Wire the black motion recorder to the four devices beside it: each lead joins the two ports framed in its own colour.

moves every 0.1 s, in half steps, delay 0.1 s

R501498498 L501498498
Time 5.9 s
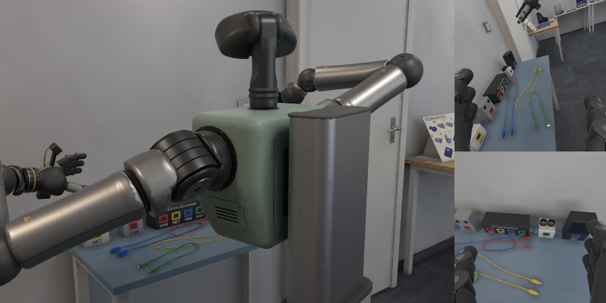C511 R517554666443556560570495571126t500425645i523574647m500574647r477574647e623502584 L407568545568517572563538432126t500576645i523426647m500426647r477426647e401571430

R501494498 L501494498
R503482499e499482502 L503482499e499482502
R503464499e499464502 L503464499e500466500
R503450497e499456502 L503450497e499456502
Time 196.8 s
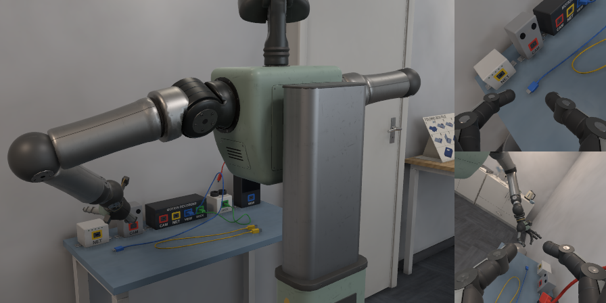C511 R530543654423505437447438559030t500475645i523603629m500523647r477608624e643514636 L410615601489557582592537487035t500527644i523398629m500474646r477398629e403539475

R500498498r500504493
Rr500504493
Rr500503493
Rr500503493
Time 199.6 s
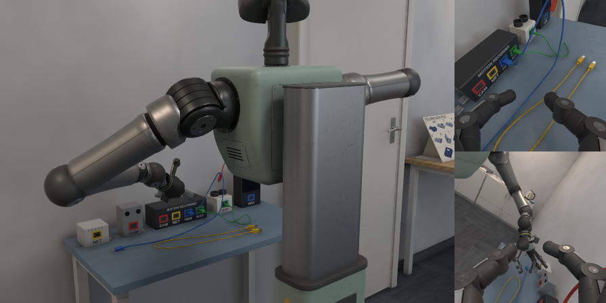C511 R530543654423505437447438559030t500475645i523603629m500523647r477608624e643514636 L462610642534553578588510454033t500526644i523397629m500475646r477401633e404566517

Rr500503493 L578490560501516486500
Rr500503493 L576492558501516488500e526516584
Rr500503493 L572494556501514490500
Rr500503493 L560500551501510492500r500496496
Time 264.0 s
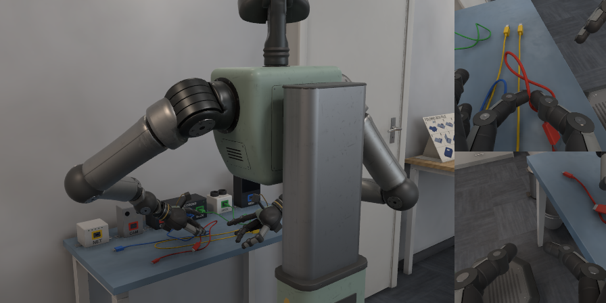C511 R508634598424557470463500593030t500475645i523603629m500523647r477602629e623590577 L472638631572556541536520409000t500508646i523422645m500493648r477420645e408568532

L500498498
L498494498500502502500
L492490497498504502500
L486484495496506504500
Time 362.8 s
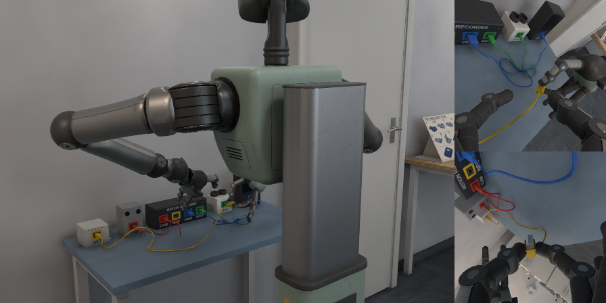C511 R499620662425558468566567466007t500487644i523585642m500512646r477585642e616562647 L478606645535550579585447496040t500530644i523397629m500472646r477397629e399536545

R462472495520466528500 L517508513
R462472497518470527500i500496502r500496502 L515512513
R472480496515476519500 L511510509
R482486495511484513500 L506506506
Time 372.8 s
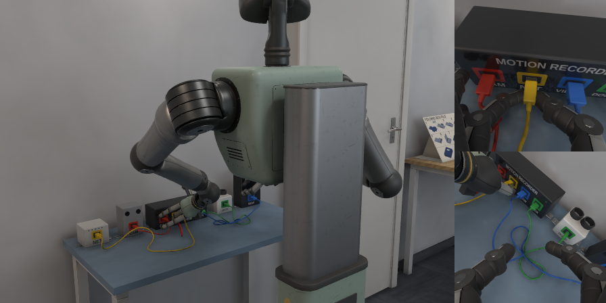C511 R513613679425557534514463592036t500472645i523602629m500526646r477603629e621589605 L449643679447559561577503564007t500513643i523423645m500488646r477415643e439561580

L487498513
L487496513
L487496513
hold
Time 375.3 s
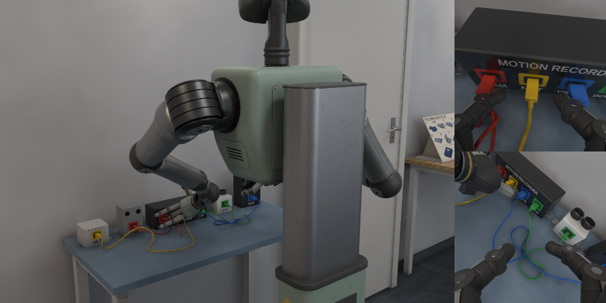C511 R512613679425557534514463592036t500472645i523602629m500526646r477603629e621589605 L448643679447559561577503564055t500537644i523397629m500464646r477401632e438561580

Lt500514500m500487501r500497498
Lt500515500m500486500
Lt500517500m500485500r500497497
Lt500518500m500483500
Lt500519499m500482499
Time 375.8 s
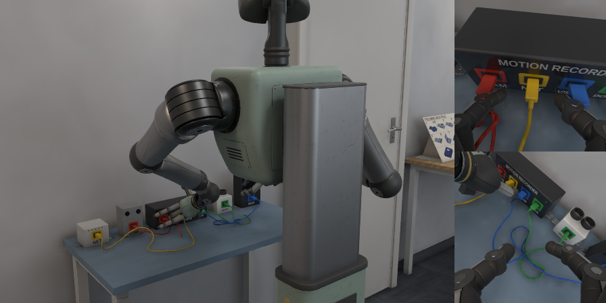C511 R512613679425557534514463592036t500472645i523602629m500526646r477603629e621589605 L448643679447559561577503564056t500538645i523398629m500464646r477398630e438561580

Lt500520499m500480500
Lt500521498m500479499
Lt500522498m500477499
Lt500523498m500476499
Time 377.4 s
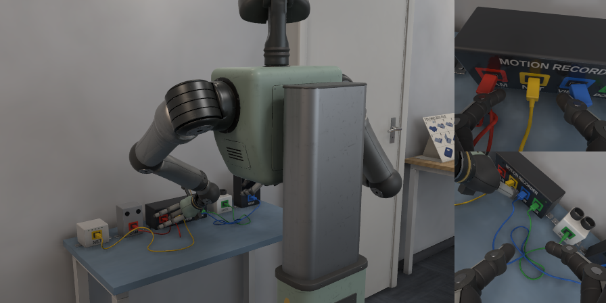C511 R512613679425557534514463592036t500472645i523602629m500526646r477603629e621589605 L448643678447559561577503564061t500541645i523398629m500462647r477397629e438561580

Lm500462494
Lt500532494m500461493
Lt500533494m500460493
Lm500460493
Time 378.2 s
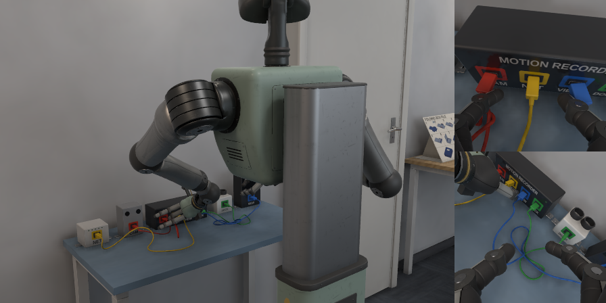C511 R512613679425557534514463592036t500472645i523602629m500526646r477603629e621589605 L449643678447559561577503564065t500543644i523398629m500460647r477397629e438561580

Lm500458491
hold
L498496506m500458491
L498494506m500458491
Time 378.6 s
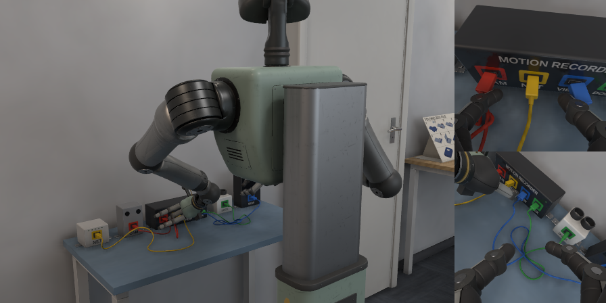C511 R512613679425557534514463592036t500472645i523602629m500526646r477603629e621589605 L449643678447559561577502564067t500543644i523398629m500459646r477397629e438561580

L502484500t500532494m500458491
L509468491
L515450481
L520438469t500528495
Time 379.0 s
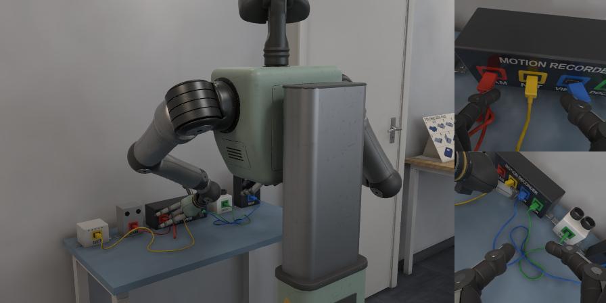C511 R512613679425557534514463592036t500472645i523602629m500526646r477603629e621589605 L450639677447559561577503564095t500551644i523398629m500439645r477397629e435560578

L522436453t500501501m500516504
L511430437t500480504m500533507
L500426426t500476504m500534506
L490432421t500482502m500520502
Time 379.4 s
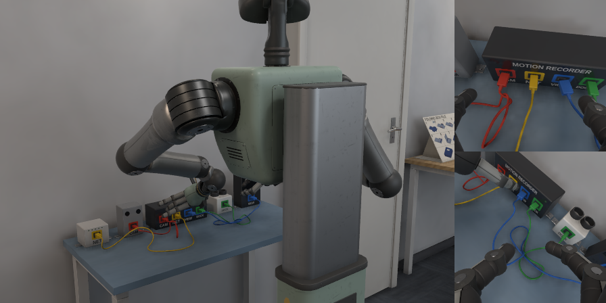C511 R513613679425557534514463592036t500472645i523602629m500526646r477603629e621589605 L454624666448559561577502564097t500558643i523398629m500443646r477397629e426563569

L486438423
L485442427t500495501e480546424
L489452437e487540433
L491468453e493530455
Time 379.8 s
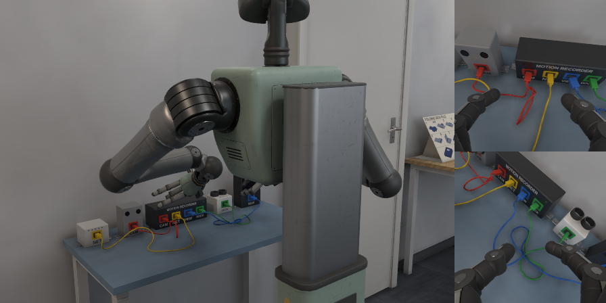C511 R512613679425557534514463592036t500472645i523602629m500526646r477603629e621589605 L452611651448559561577502564072t500547645i523398629m500456647r477397629e421573553

L496482474
L497492488
hold
hold
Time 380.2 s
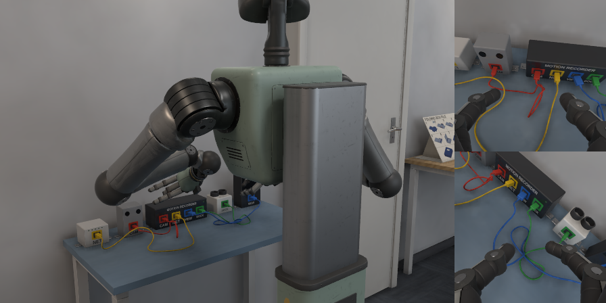C511 R512613679425557534514463592036t500472645i523602629m500526646r477603629e621589605 L451608646447559561577503564071t500545645i523398629m500456647r477397629e421575549

hold
Rt500503500m500497500 L491498483502498500500
Rt500501500m500498500 L480500468500494500500
R496498498t500506499i500498502m500491498r500497503 L462502445500492500500
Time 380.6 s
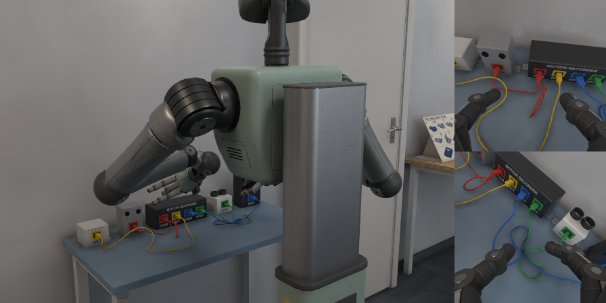C511 R512613679425557534514463592032t500474645i523602629m500524646r477603629e621589605 L448609642446559560575503566071t500545645i523398629m500457647r477397629e420576547

R492500497500504500500t500502500i500501500m500499500r500500501 L449502428500490500500
R472506500498512502500t500502500m500497500 L440500419500488500500
R448516502494522506500t500508498i500497503m500489497r500498502 L438502415500488500500
R425524506489530507500t500499501i500499500m500501501r500501499 L438502415500488500500e460478421
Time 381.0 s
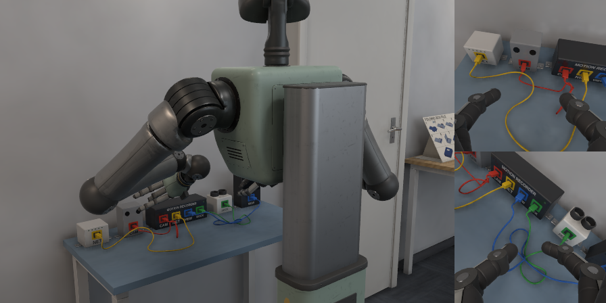C511 R507615680427556539522466591024t500477644i523601630m500519645r477601630e615593603 L437609627442559556570503571071t500545645i523398629m500457647r477397629e414576530

R409528509487536509500t500505499i500499500m500493498r500499500 L438502415500488500500e462470421
R401528509487540509500t500498501i500503497m500506502r500502498 L440502417500488500500e468468423
R403530509487540509500i500502498 L446502422500488500500
R403532509487540509500i500505496 L458500439500490502500
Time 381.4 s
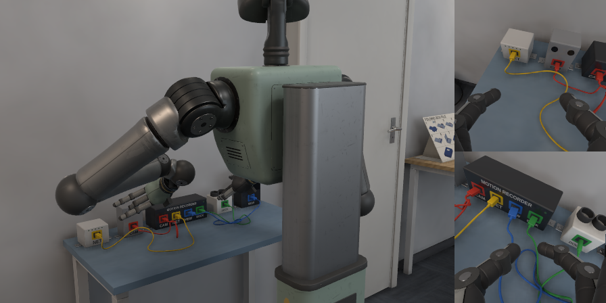C511 R486622682436556552548477585023t500478644i523598633m500519646r477600632e592604595 L424609609437559551564502577071t500545645i523398629m500457647r477397629e406568513

R407532509487540509500i500502498 L475500462500494502500
R415534510487536509500i500503497r500503497 L487500483
R429534513491530507500i500504496r500503497
R453534514496520504500i500504496
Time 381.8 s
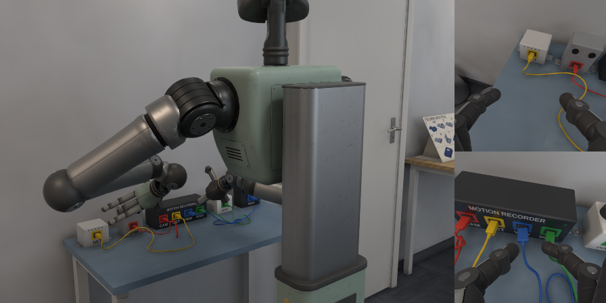C511 R468630685447558562569488571026t500477645i523598633m500521646r477600631e570606594 L420610604435558549562503578071t500545645i523398629m500457647r477397629e404565509

R477532512498510502500i500504496 L504498498
R493522508
R498512506i500506494e495500512
R500506502
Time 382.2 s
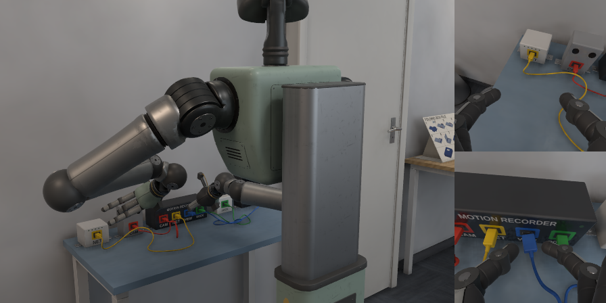C511 R464635687449558563572489568026t500477645i523598633m500521646r477600631e566606596 L420610604435558549562503579071t500545645i523398629m500457647r477397629e405566509

hold
Ri500504496
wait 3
R504498500 L504498500
R504498502i500504496 L504498502
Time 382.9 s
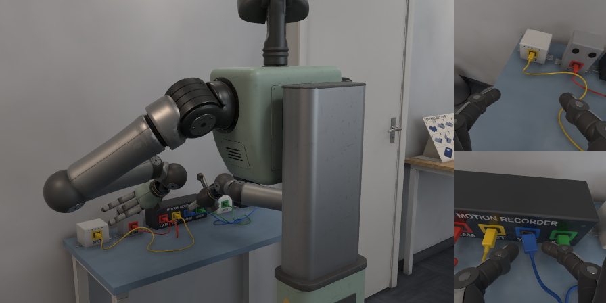C511 R464635687449558563572489568026t500477645i523598633m500521646r477600631e566606596 L420610604435559549562503579071t500545645i523398629m500457647r477397629e405566509

hold
hold
hold
R502508500i500504496
R500518502
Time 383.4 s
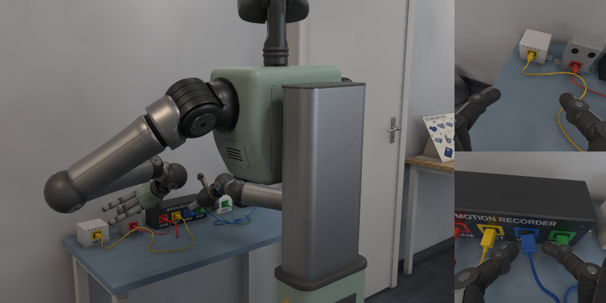C511 R464635687449558563572489568026t500477645i523598633m500521646r477600631e566606596 L420610604435559549562503579071t500545645i523398629m500457647r477397629e405566509

R498524504502502500500
R496520506
R496514506i500504496
R498508504
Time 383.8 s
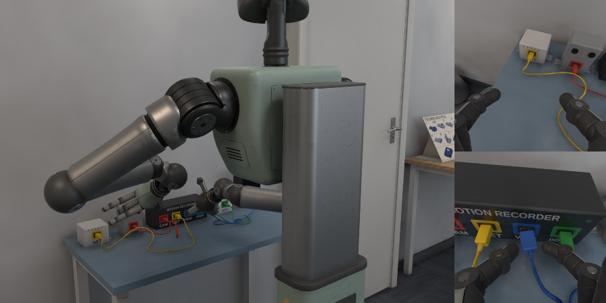C511 R463640689450558564573489567026t500477645i523598633m500521646r477600631e564605597 L420610604435559549562503579071t500545645i523398629m500457647r477397629e405566509

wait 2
Ri500504496
hold
Rt500501500i500505495m500499500r500502498
Rt500505500m500495500
Rm500492500
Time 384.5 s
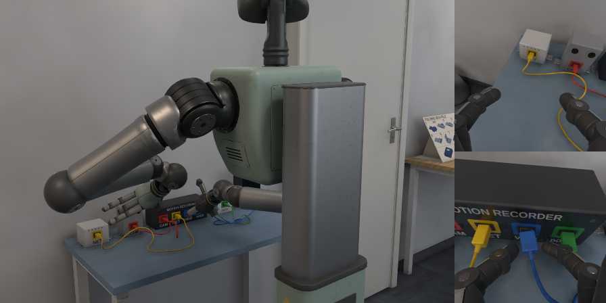C511 R463641689450558564573489567025t500478645i523597634m500521646r477600632e564605597 L420610604435559549562503579071t500545645i523398629m500457647r477397629e405566509

Rm500495500
Rt500504500m500495500r500503497
Rt500507498i500504496m500489496
Rt500522490i500502498m500467482r500500499
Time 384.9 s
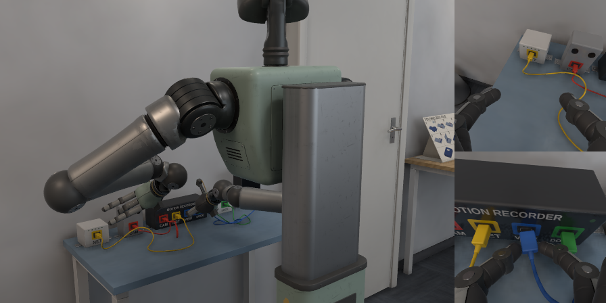C511 R463641689450558564573489567016t500482645i523598633m500516647r477599632e564605597 L420610604435559549562503579071t500545645i523398629m500457647r477397629e405566509

Rt500534479i500499501m500452463r500497502
R502498500t500536477i500496503m500451460r500495504
Ri500495504m500451461r500496503
Rt500535478i500495504m500450460r500497502 L504498498
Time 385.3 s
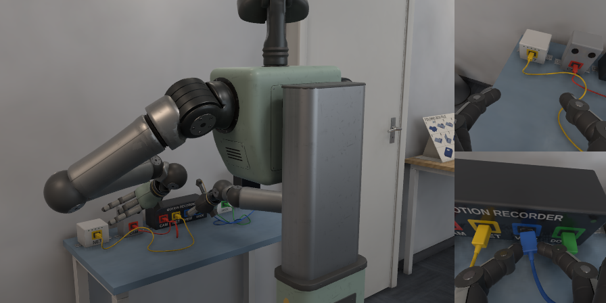C511 R463641689449558564573489568012t500484644i523594637m500514646r477592638e564605597 L420610604435559549562503579071t500545645i523398629m500457647r477397629e405566509

Rt500536477i500495503m500449458r500498501
R504498500r500499500
Ri500497502
R504498500500502502500i500495503
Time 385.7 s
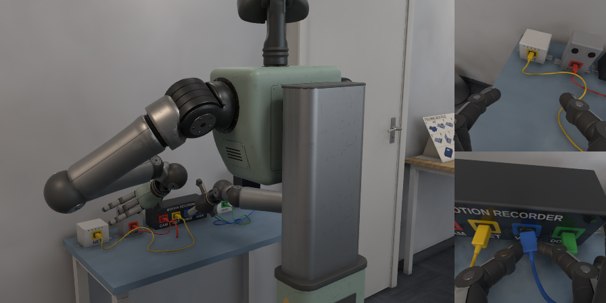C511 R463641689449558564573489568012t500484644i523589640m500514646r477585642e564605597 L420610604435559549562503579071t500545645i523398629m500457647r477397629e405566509

R502498498500508502500
R498498496500516502500
R496498496502522502500
R496500494502526502500i500498501
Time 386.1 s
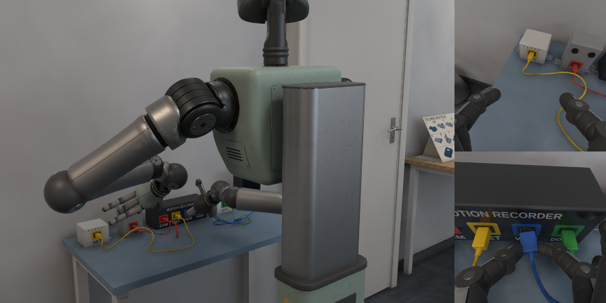C511 R462641688455557569579490560012t500484644i523584642m500514646r477584643e560605595 L420610604435559549562503579071t500545645i523398629m500457647r477397629e405566509

R496500496502524500500
R498498496500518500500
R500498498500510500500
Ri500498501m500449457r500504497
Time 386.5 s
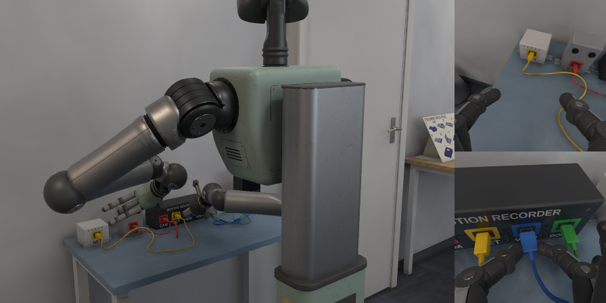C511 R462642688464557574586490550012t500484644i523583643m500514646r477584643e553604593 L420610604435559549562503579071t500545645i523398629m500457647r477397629e405566509

hold
hold
R502498504
R500498506
R497498508
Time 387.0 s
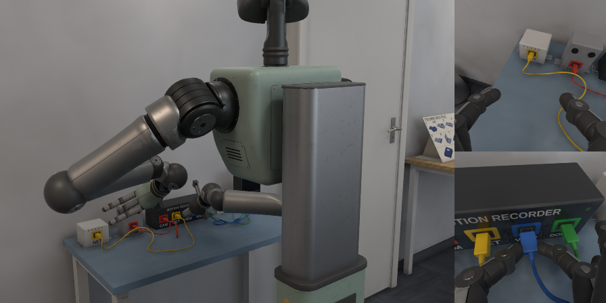C511 R462642688464557574586490549012t500484643i523581644m500514646r477584643e553604593 L420610604435559549562503579071t500545645i523398629m500457647r477397629e405566509

R497498510
R495496512
R493496514
R493496516
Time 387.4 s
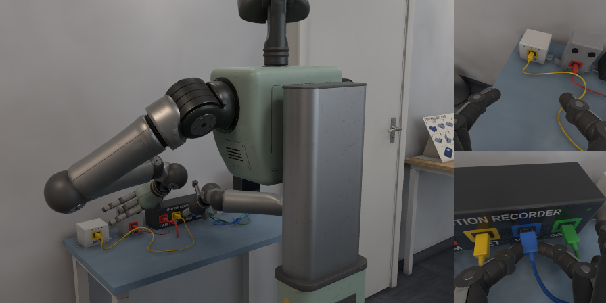C511 R461642688465557574586490549012t500485643i523581644m500515646r477584643e552604594 L420610604435558549562503579071t500545645i523398629m500457647r477397629e405566509

R493496516e493496517
R491496517
R491498517
R495496514
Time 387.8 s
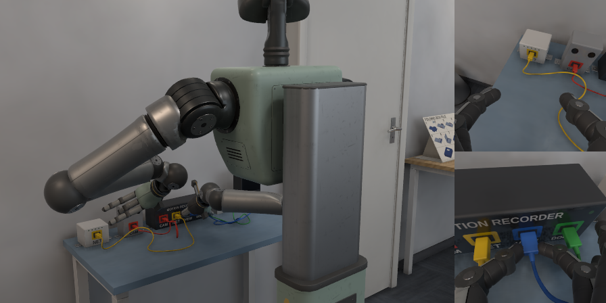C511 R460642689465557574587490549012t500485643i523581644m500515646r477584643e552603595 L420610604435558549562503579071t500545645i523398629m500457647r477397629e405566509

R495496514502500502500
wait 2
R497496510
R502496504
R504496502
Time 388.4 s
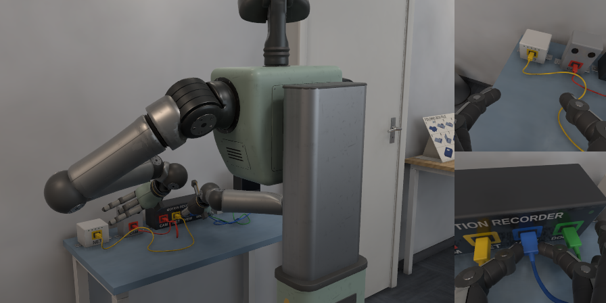C511 R460642689465557574587490549012t500485643i523581644m500515646r477584643e552604595 L420610604435558549562503579071t500545645i523398629m500457647r477397629e405566509

R506496498
R506496498
R506496496
hold
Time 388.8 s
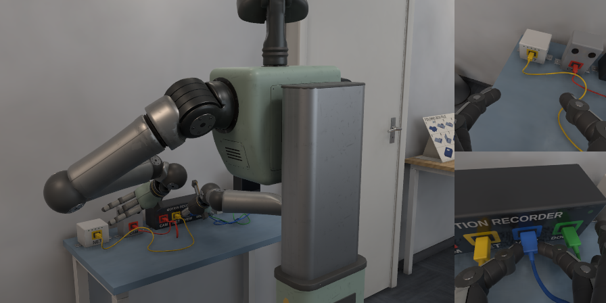C511 R461642689464556575587490549012t500484643i523581644m500515646r477584643e553604594 L420610604435559549562503579071t500545645i523398629m500457647r477397629e405566509

hold
Ri500499500r500505497
Rt500532481i500502499m500453464
Rt500517493i500511493m500472485r500510493
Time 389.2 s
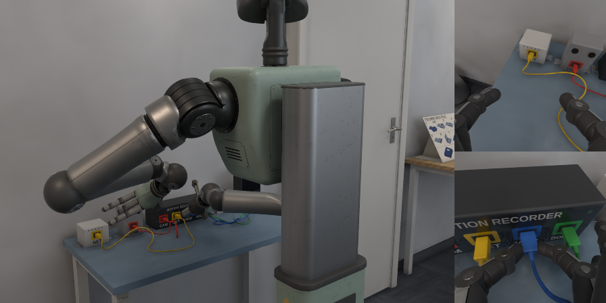C511 R461642689464556575587490549012t500484643i523581644m500515646r477586642e553604594 L420610604435559549562503579071t500545645i523398629m500457647r477397629e405566509

Rt500499500i500517489m500498498r500514490
Rt500493501i500516489m500506500r500511491
Rt500493501i500512491m500507500r500509493
Rt500494501i500507494m500507501
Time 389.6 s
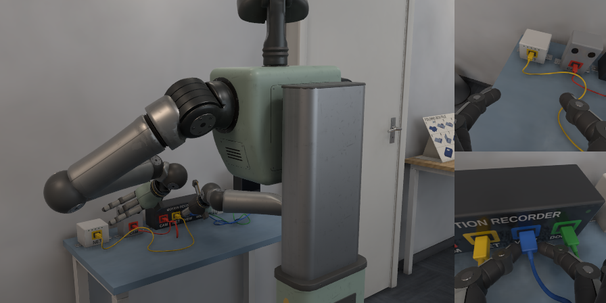C511 R461641688465556575587490549022t500479644i523598633m500519646r477595636e553604594 L420610604435559549562503578071t500545645i523398629m500457647r477397629e405566509

Rt500497501m500503501r500505496
Rt500499500
Rt500501500m500499500r500504496
Rr500504496
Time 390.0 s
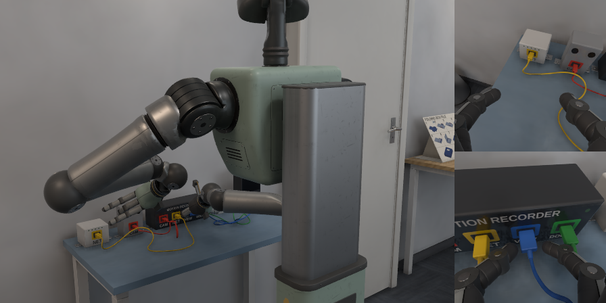C511 R461642688464556575587490549028t500476645i523602629m500522647r477599632e553604594 L420610604435559549562503579071t500545645i523398629m500457647r477397629e405566509

Re507500517
Re517500535
Re523498546
Re524494550
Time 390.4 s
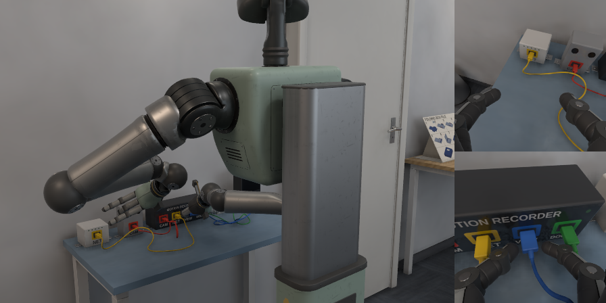C511 R461641688464556575587490549026t500477645i523602629m500521647r477599633e557604600 L420610604435559549562503578071t500545645i523398629m500457647r477397629e405566509

R504498498e521494544
R504494494e512496525
R507484488
R510464479
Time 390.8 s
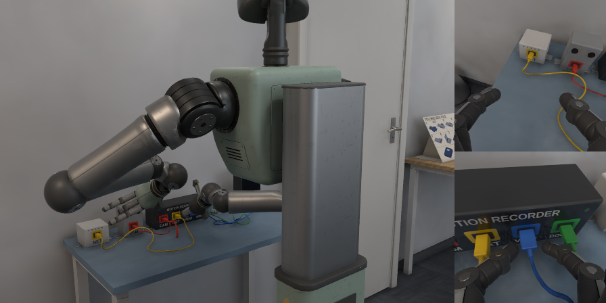C511 R462640687464556575587490549026t500477645i523602629m500521647r477599633e560603606 L420610604435559549562503579071t500545645i523398629m500457647r477397629e405566509

R508454469
R493454459
R470464450498500500500e466496493
R442480445496502502500e439492489
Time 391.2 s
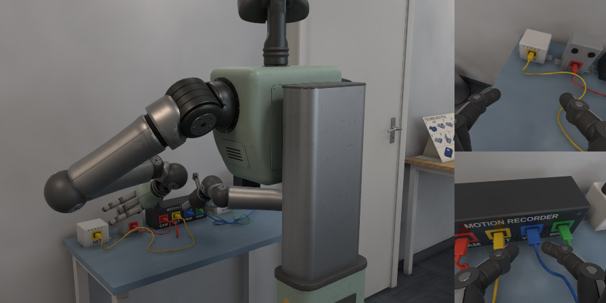C511 R460631679464557574587490549026t500477645i523602629m500521647r477599633e559603604 L420610604435558549562503579071t500545645i523398629m500457647r477397629e405566509

R424494448e421486482
R422504450496502500500e421482482
R431508459e432480493
R455516481e458484503
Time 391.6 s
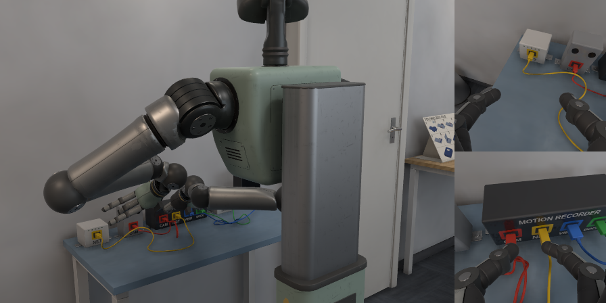C511 R443632668465558573587492548026t500477645i523602629m500521647r477599633e543600601 L420610604435559549562503579071t500545645i523398629m500457647r477397629e405566509

R478522498498500502500e481490511
R492520503e491494509
R498512504
R500504502
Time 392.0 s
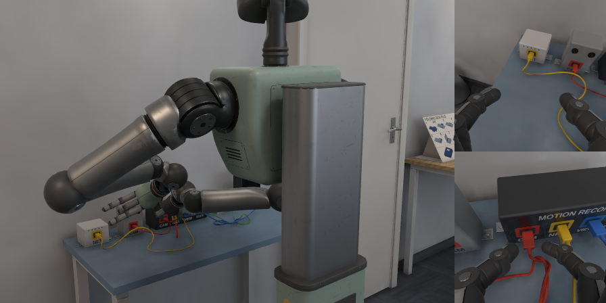C511 R440636669465559573587493548026t500477645i523602629m500521647r477599633e540598602 L420610604435559549562503579071t500545645i523398629m500457647r477397629e405566509

hold
hold
hold
R502506504
R499514508502502500500e491494511
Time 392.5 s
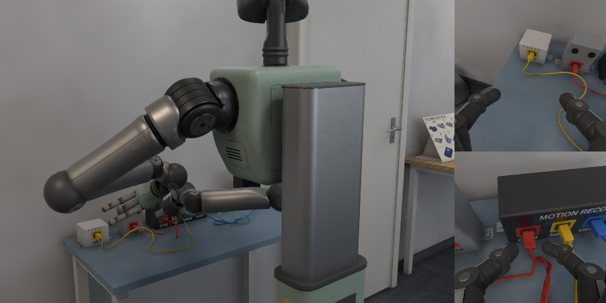C511 R439636669465559573587493548026t500477645i523602629m500521647r477599633e540598602 L420610604435559549562503579071t500545645i523398629m500457647r477397629e405566509

R497518510e489494513
R497518510500502500500
R498514506
R500506504
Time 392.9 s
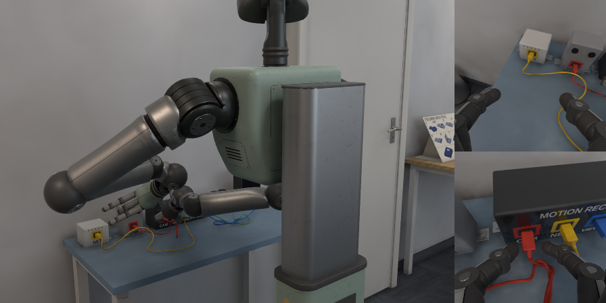C511 R438641671466558574588492547026t500477645i523602629m500521647r477599633e539597603 L420610604435559549562503578071t500545645i523398629m500457647r477397629e405566509

hold
R502498502
hold
hold
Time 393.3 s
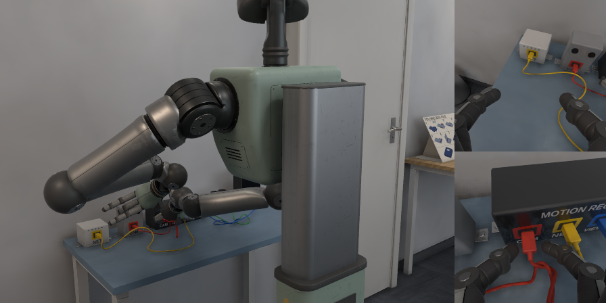C511 R438641671466558574588492547026t500477645i523602629m500521647r477599633e538597603 L420610604435559549562503579071t500545645i523398629m500457647r477397629e405566509

R502498498t500502500m500498500
Rt500505500m500495500
Rt500505500m500495500
Rt500505500m500495500
Rt500505500m500495500
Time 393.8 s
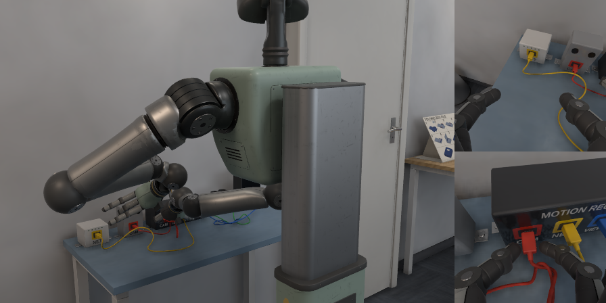C511 R438641671466558574588492547018t500481645i523602629m500517647r477599633e538597603 L420610604435559549562503579071t500545645i523398629m500457647r477397629e405566509

Rt500505500m500495500
Rt500501500m500499500
Rt500515493i500498502m500477488r500502498
Rt500528484i500495504m500459472r500499500
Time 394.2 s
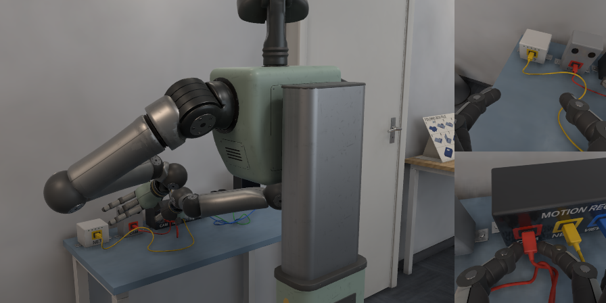C511 R438641671466559573588493547014t500483645i523602629m500515647r477599633e538597603 L420610604435559549562503579071t500545645i523398629m500457647r477397629e405566509

Rt500534478i500494505m500452462r500496503
Ri500494505r500495504
Rt500535477i500494505m500451459r500496503
Rt500535476i500493505m500450457
